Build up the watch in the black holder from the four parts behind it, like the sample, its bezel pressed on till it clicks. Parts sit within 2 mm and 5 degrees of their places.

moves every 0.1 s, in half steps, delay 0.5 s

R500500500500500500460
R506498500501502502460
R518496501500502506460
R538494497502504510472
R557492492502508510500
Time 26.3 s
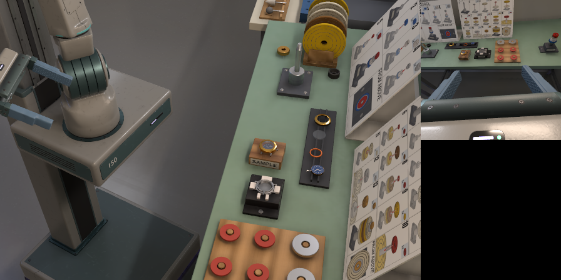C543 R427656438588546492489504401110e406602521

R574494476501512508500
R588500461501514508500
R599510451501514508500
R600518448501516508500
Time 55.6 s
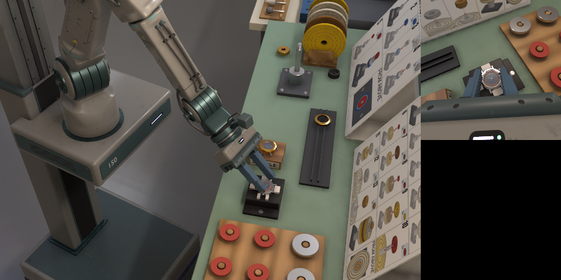C543 R527724446561567458443500418052e445612485

R507478501500498500500
R520464507500494500500
R536456513500490500500
R557454524500486500500
R574456537500484500500
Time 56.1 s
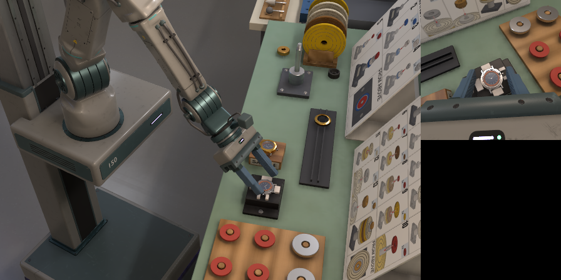C543 R527724446561567458443500418054e445611485

R583466550500482500500
R581476560500482500500
R574490569500482500500
R566498576500484500500
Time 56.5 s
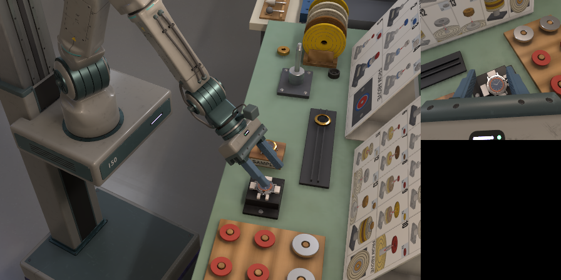C543 R531718447563567460446500416054e443609489

R559504584500484500500
R552510589500482500500
R543518593500482500500
R536520593500482500500
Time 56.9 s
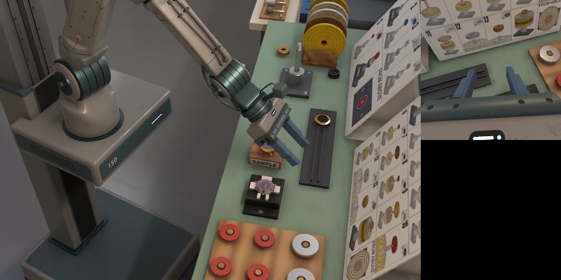C543 R549710458568567469459500409054e450610495

R529524596502482499500
R524528594502482499500e531514511
R517530584500484500500e531516511
R514528570499488498500e528516506
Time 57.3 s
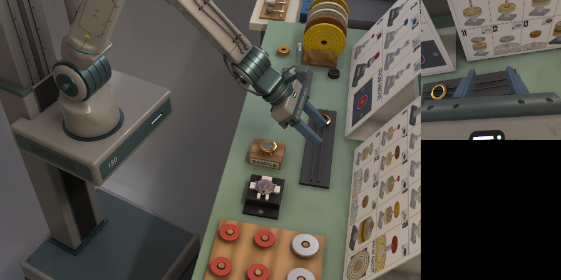C543 R562712476571567478471500404054e457612499

R508528551500490500500
R505526537500492500500
R503522523
R503516512
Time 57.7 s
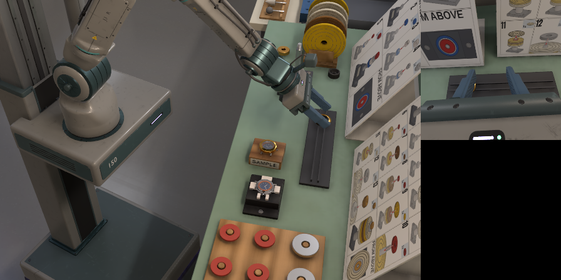C543 R568717496573567488483500401054e464616502

R502510504
R500506500
hold
hold
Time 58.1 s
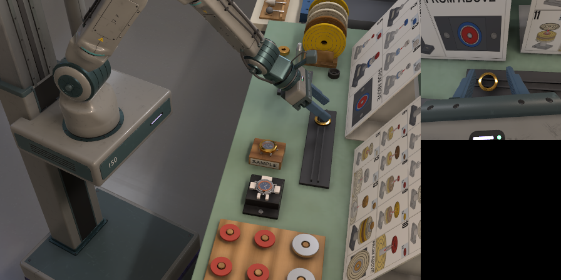C543 R570723506574567492490500401054e469618502

R500500500
hold
hold
R500506500
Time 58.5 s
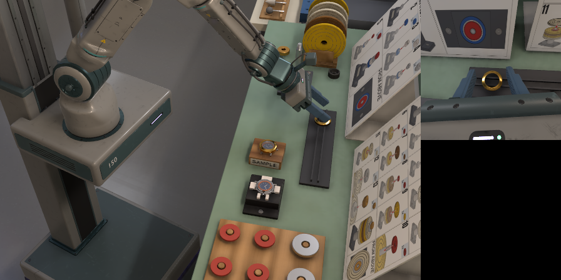C543 R570725507574567492490500401054e470619502

R500512500
R500516500
R500518500
R500516500
R500512500
R500508500
hold
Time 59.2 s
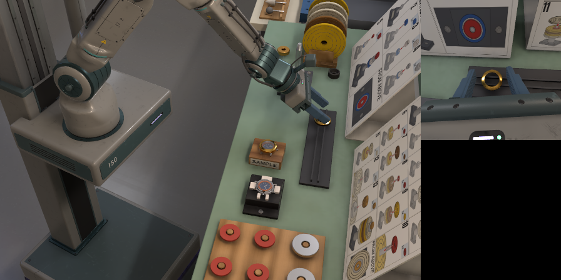C543 R570727507574567492490500401054e471621501

hold
hold
R500500500500500500497
R500500500500500500496
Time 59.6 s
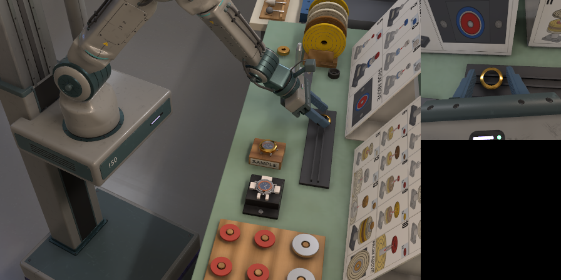C543 R570730507574567492490500401054e473622499

hold
R498500501500500500497
hold
R500500500500500500497
hold
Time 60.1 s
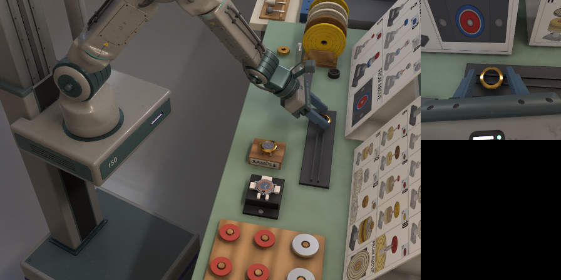C543 R570730507574567492490500401050e473622499

R500500500500500500497
hold
hold
hold
